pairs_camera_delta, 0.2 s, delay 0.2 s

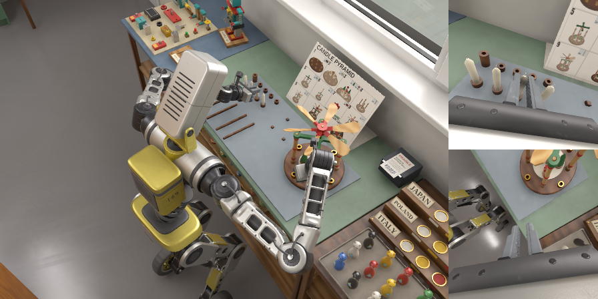R 275 98 1466, -4 32 95, 98 -18 10, 13. L 150 -282 2043, 71 -21 67, 64 59 -50, 13. Base. Camera 1508, -4 -62 -78

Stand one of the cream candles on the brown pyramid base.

L: position x=-1 y=-3 z=-34 rotation rx=+0.1 ry=+1.2 rz=+1.5 grip=-5 | base forward=+0 left=+0 turn_left=+0.0
